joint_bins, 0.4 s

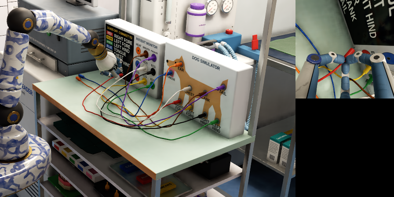R joints -1 6 6 111 4 23 53, 590 72 65, 62 11 -78, 55 -77 33, 4, tips 0 -9 133, 10 6 131, -8 7 133. Torso joints 369. Base. Camera -543 -1580 842, 57 72 -40, 80 -60 5

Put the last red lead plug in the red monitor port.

94 142 93 122 59 121 234 3 128 128 128 128 128 128 128 128 128 128 128 128 128
